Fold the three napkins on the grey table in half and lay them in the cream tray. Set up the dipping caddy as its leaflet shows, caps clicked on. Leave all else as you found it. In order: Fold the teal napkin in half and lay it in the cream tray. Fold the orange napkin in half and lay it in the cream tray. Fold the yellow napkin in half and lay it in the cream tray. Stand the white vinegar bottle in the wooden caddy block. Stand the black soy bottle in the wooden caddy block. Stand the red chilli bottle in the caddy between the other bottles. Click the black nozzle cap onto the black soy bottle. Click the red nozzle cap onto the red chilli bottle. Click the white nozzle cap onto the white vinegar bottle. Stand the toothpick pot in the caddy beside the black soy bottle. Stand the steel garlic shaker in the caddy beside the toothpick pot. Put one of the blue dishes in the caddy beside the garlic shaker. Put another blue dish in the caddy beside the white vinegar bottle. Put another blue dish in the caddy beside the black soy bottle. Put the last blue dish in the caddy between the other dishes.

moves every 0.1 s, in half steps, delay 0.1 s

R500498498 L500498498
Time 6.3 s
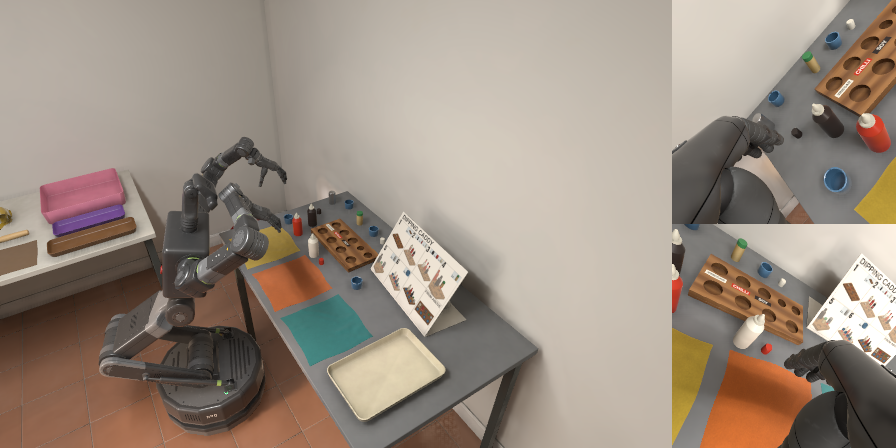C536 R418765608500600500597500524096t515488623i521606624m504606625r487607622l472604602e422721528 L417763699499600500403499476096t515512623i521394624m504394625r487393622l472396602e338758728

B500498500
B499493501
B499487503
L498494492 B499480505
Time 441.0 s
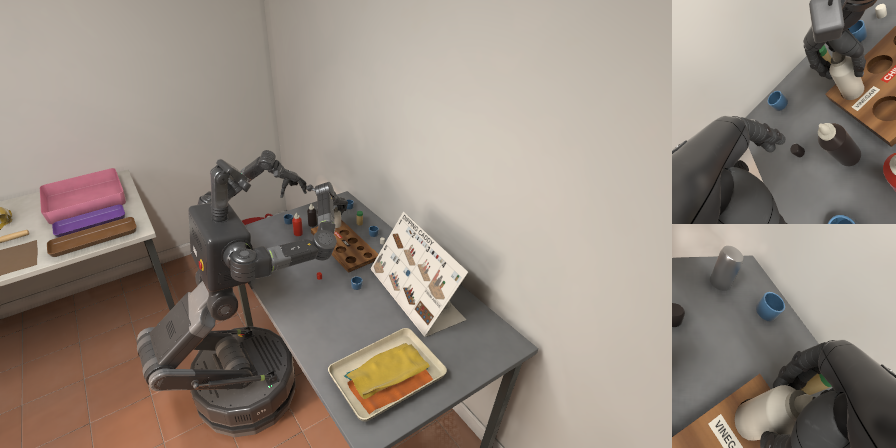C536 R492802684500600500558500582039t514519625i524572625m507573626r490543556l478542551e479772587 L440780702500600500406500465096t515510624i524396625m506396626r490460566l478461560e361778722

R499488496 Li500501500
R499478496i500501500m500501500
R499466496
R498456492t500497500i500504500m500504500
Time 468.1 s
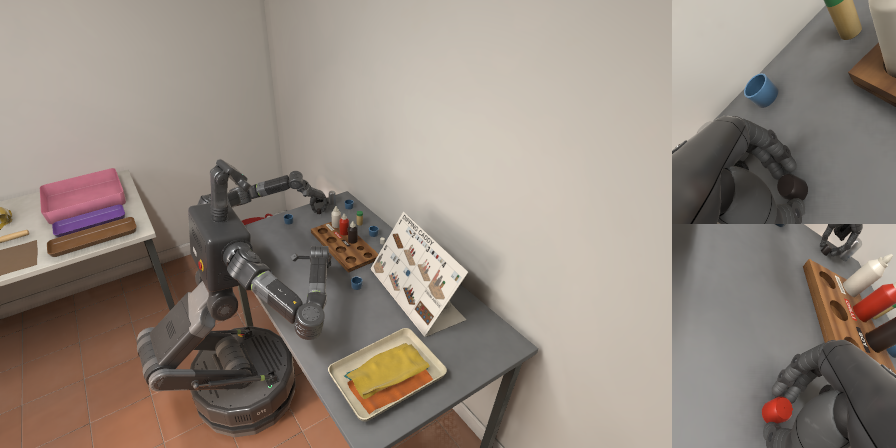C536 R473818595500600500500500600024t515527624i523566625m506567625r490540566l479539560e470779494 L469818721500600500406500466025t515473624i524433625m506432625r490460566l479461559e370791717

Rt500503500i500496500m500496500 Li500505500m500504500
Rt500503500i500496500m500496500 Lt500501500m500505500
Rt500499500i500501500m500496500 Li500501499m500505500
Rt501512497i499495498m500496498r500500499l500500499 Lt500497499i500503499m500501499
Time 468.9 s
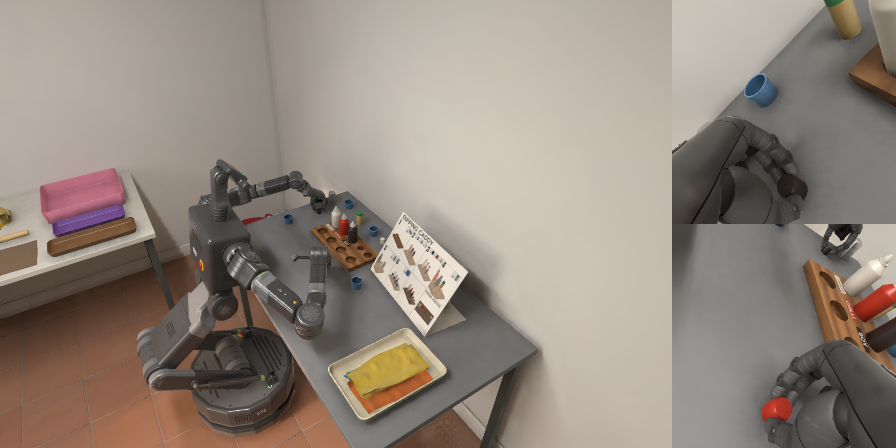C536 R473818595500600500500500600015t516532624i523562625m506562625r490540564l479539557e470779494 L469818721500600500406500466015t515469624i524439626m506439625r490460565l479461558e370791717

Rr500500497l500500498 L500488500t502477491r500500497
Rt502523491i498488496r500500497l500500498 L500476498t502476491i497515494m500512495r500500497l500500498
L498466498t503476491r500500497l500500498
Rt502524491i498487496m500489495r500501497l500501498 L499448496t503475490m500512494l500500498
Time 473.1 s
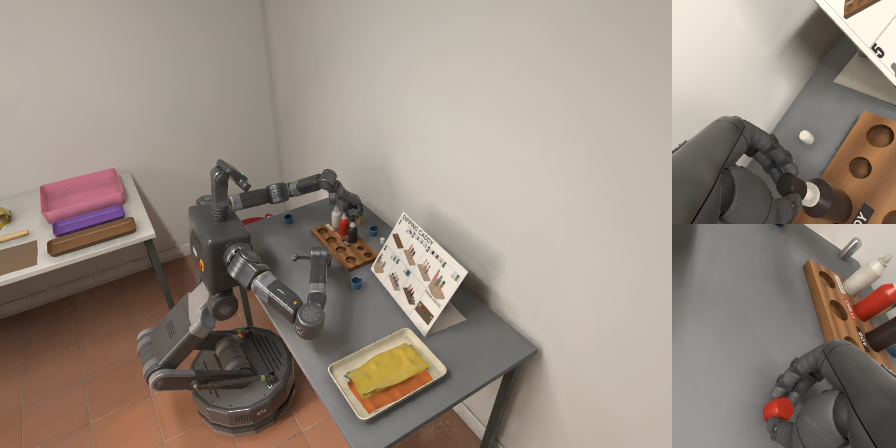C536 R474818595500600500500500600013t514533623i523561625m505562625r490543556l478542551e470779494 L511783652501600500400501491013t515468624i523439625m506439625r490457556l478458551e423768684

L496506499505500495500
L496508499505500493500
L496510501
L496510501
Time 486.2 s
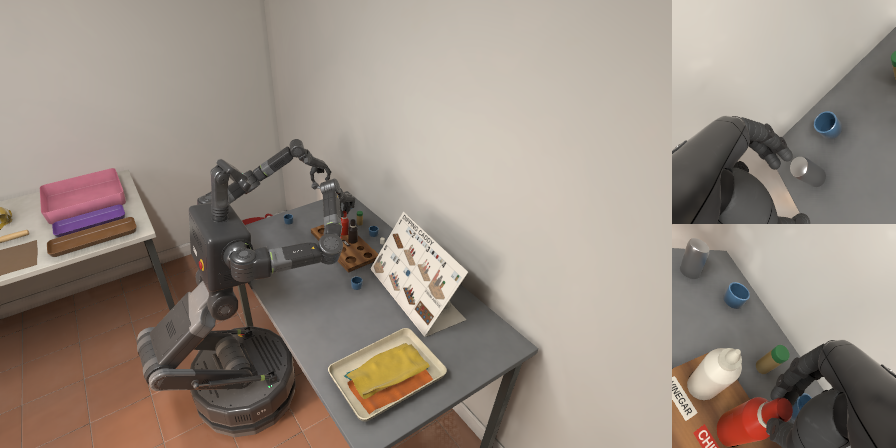C536 R502788669505600500557497582014t514532624i523561625m507562625r490543556l478542551e486766574 L473782735500600500406500466053t515487624i524419625m506419625r490460566l479461560e382772718

Rt501509498i500495499m500496499
R499498496t500499500i500501500m500501500
Rt500499500i499502500
Rt500499500i499502500m500502500
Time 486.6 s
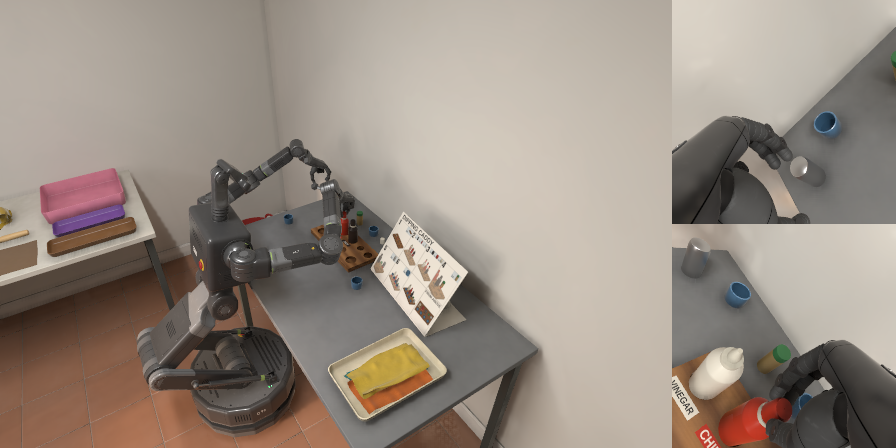C536 R502789669505600500557497582016t514531624i524562625m507563625r490543556l478542551e486766573 L472782735500600500406500466053t515487624i524419625m506419625r490460566l479461560e382772718

Rt500498500i499502500m500502500
Rt500494500i499506500m500506500r500499501l500499501
Rt500490500i500510500m500509500r500499502
Rt501493500i501507500m500507500r500498506l501498505
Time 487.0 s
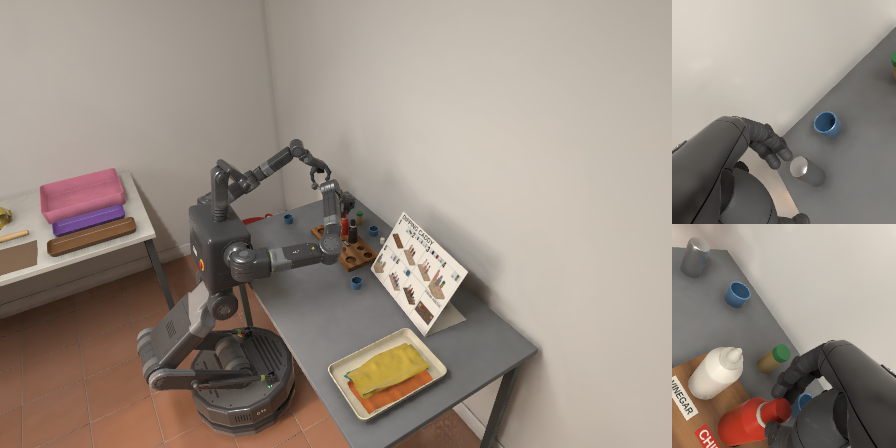C536 R502789669505600500557497582026t514526624i522567625m507567625r490542556l478541551e486766573 L473782735500600500406500466053t515487624i524419625m506419625r490460566l479461560e382772718

Rt501497500r500499504l501499504
Rl501498504
R500492498r500498503l500500504
R500484498500500502500t500499500i500502500m500502500r500498503
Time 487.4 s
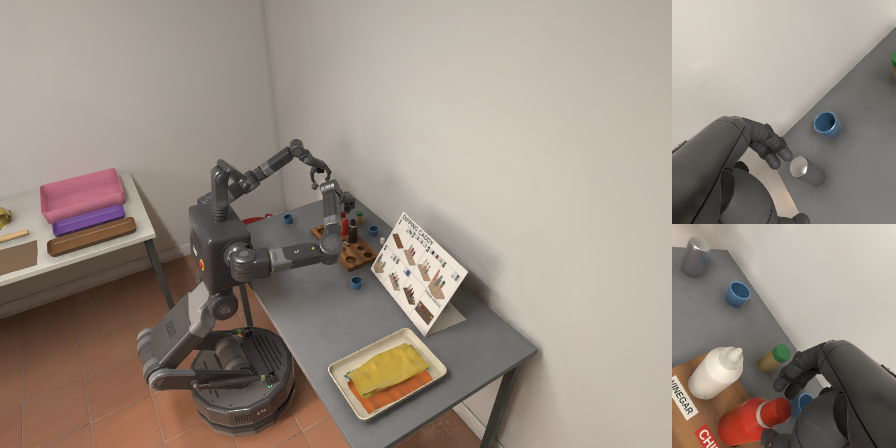C536 R502789669505600500557497582036t515521624i523572625m507573625r490541561l479539556e486766573 L473782735500600500406500466053t515487624i524419625m506419625r490460566l479461560e382772718

R500470498501500504500r500499503
R503460495501502504500t500497500i500503500m499503500r500500502l501500501
R525452492501508504500
R550454487499514504500t500497500i500502500m500502500r500501501
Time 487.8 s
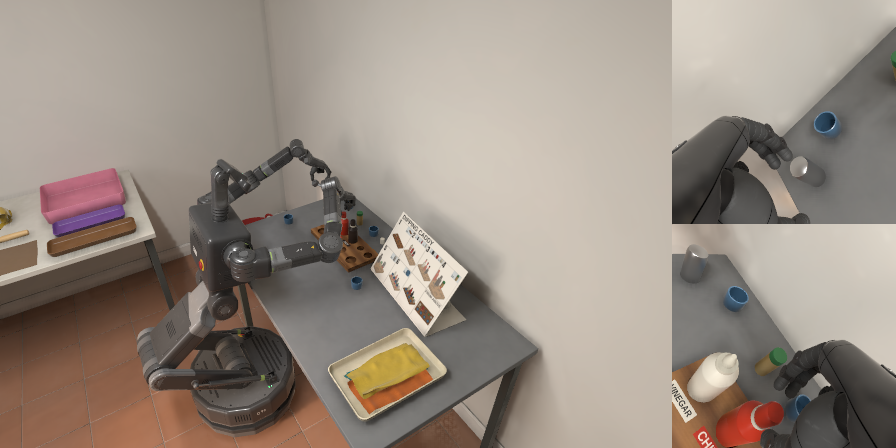C536 R502784669503600500557498582039t515520624i524574625m507575625r490539564l478539559e486764574 L473782735500600500406500466053t515487624i524419625m506419625r490460566l479461560e382772718

R574466482499524504500r500501501
R585488475500532502500i500501500r500501501
R594506471500538502500e500486500
R595518467500538500500
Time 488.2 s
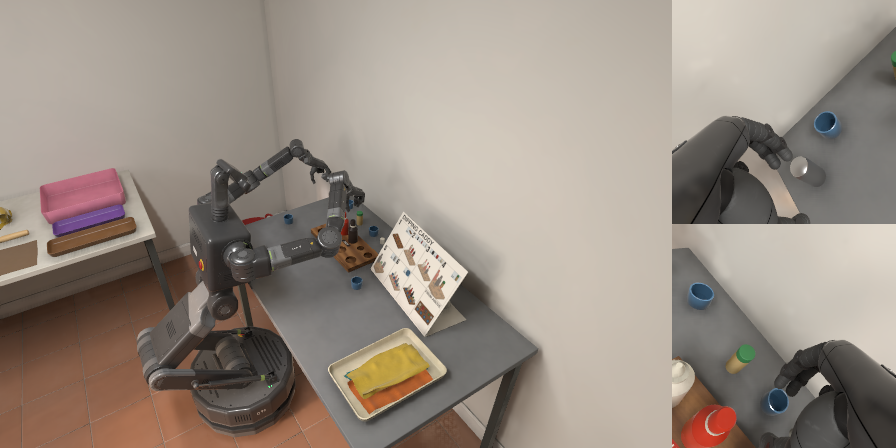C536 R514778666500600499569500573044t515517624i524576625m507577625r490540566l479539559e485759576 L473782735500600500406500466053t515487624i524419625m506419625r490460566l479461560e382772718

R593526467500538500500
R585534469502536498500t500499500i500501500m500501500
R576540471502530498500
R564546474500524498500
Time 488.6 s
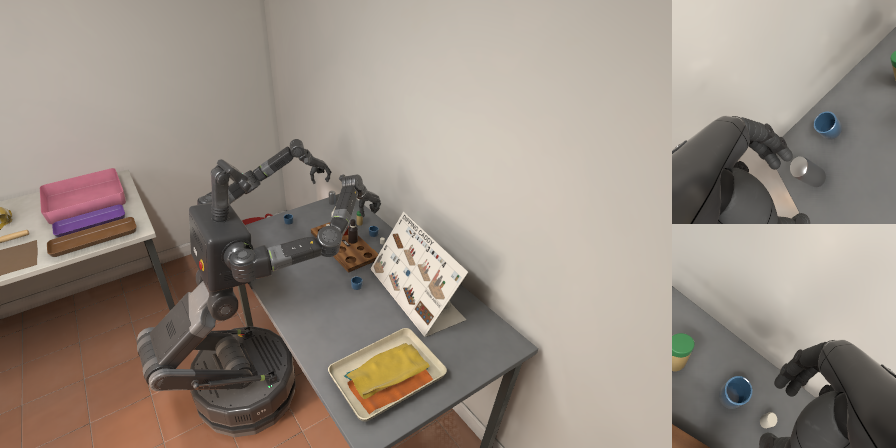C536 R532784660499600500585501553045t515517624i524577625m507577625r490540566l479539559e485759576 L473782735500600500406500466053t515487624i524419625m506419625r490460566l479461560e382772718

R554558476500520500500
R543572480500516500500t500501500m500499500
R533584484502512498500i500499500
R524590489500508498500i500498500m500498500
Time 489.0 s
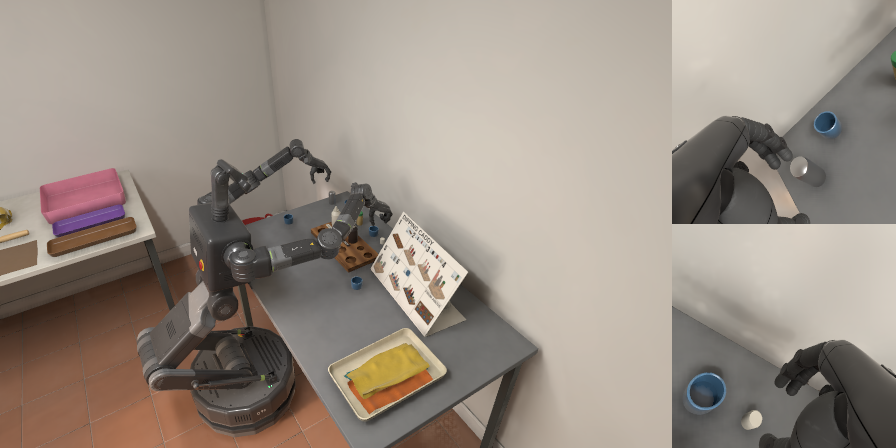C536 R544797655499600500592501540045t515517624i524577625m507577625r490540566l479539559e485765577 L473782735500600500406500466053t515487624i524419625m506419625r490460566l479461560e382772718

R514584491t501505500m500498500
R503570495t500501500m500499500e496528501
R500552498
R500540498
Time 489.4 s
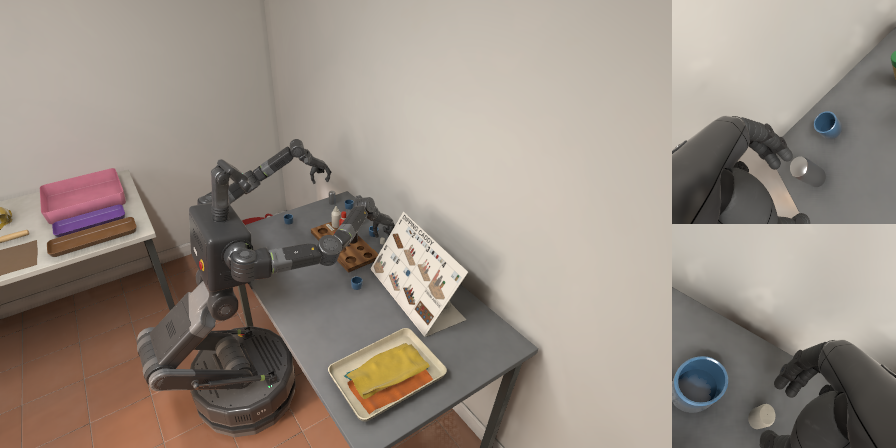C536 R547811654500600499593501538041t515520624i524576625m507575625r490540566l479539559e484771577 L473782735500600500406500466053t515487624i524419625m506419625r490460566l479461560e382772718

R499526496
R497516497
hold
hold
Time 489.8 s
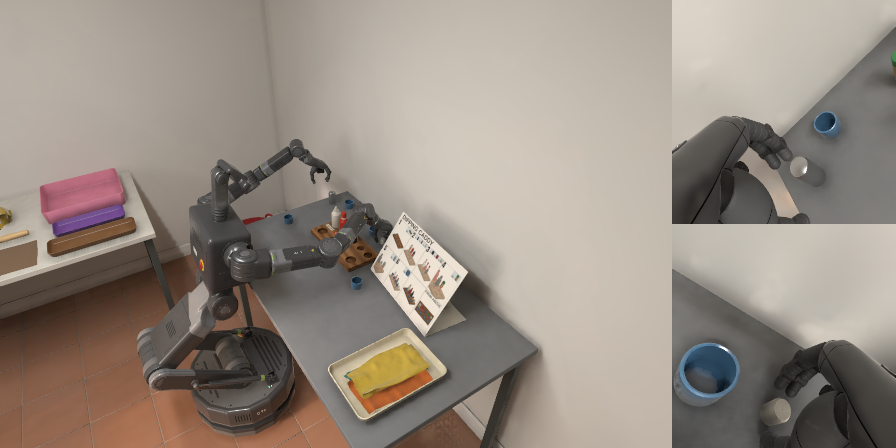C536 R547818654500600499593500538042t515518624i524576625m507575625r490540566l479539559e484773576 L473782735500600500406500466053t515487624i524419625m506419625r490460566l479461560e382772718

hold
Rt500502500i500498500m500497500
Rt500503500m500498500
R502498498t501515498i499493499m500493498r500500498l500500499
Rt500501500i500499500m500499500r500500501l500500501
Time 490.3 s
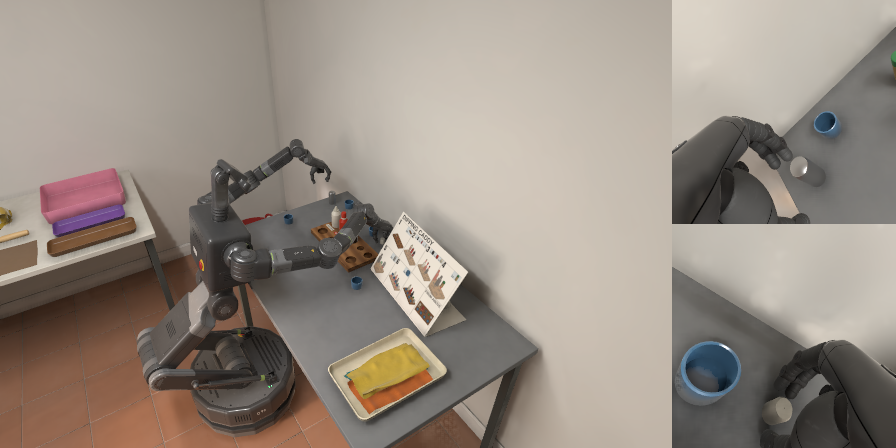C536 R547818654500600499593500538038t515521624i524574625m507573625r490540566l479539559e484773576 L473782735500600500406500466053t515487624i524419625m506419625r490460566l479461560e382772718

Rt501511498i500494499m500493498r500500499l500500499
Rt499495501i501501501m500502501r500500501l500500501
Rt500499501i500499501m500499501
Rt499500501i500497500m500497501
